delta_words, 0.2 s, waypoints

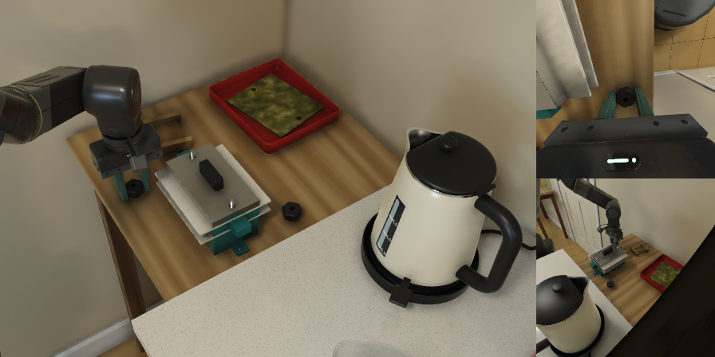R -220 819 732, 0 100 0, -85 0 -53, 33. Camera 838, 2 73 68, 100 -3 0

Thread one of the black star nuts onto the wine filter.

R right 6 up 63 away 1 ccw 27 close 7
